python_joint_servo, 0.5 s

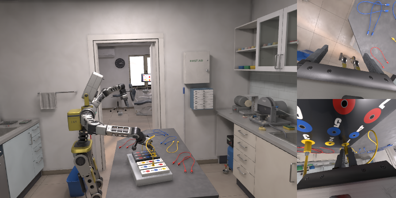R joints 85 77 -92 65 -48 59 -66, 522 -494 96, 54 45 -71, -64 77 0, 11. L joints 132 55 -102 108 109 -96 57, 418 240 287, 24 0 -97, 8 -100 2, 110. Torso joints 473. Base. Camera 270 -1954 679, 17 97 -15, 98 -17 -4
right.servo_j([1.480, 1.350, -1.603, 1.142, -0.838, 1.033, -1.147])
right.gripper.move(0.011)
left.servo_j([2.301, 0.958, -1.776, 1.881, 1.894, -1.674, 0.996])
left.gripper.move(0.110)
torso.move(0.473)
base.move(0.000, 0.000, 0.000)

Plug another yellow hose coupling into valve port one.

right.servo_j([1.471, 1.346, -1.608, 1.140, -0.849, 1.027, -1.145])
right.gripper.move(0.000)
left.servo_j([2.300, 0.954, -1.776, 1.878, 1.895, -1.674, 0.996])
